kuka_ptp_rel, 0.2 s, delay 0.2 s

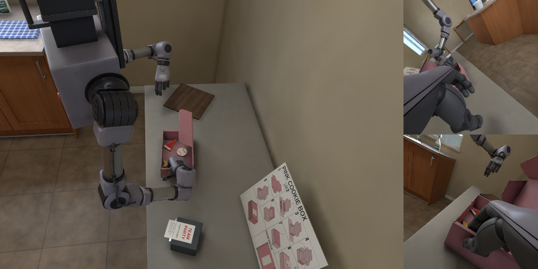R joints -16 8 81 -117 72 88, 251 -97 62, -15 26 -95, 30 93 21, 4, tips 16 37 124, 21 56 125, 5 54 125, -12 43 56, -28 40 51. L joints 12 33 66 -116 109 52, 369 347 171, -4 -6 -100, 47 88 -7, 47, tips 15 -16 124, 23 -78 125, 5 -78 125, -11 -41 66, -27 -38 59. Torso joints 629. Base. Camera -38 -816 1252, 34 55 -76, 90 -44 8

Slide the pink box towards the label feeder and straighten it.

R: PTP_REL {A1 -1.56, A2 -1.11, A3 1.35, A4 -1.18, A5 0.16, A6 -0.32}
R: GRIP(0.0)
R: SET_thumb({thumb_x -1.0, thumb_y -0.3, thumb_z 0.7})
R: SET_middle({middle_x 0.0, middle_y -0.5, middle_z 1.3})
L: PTP_REL {A1 -0.05, A2 0.05, A3 0.02, A4 0.04, A5 0.00, A6 -0.01}
L: GRIP(46.6)
SET_base({forward 11.9, left -4.2, turn_left -0.97})
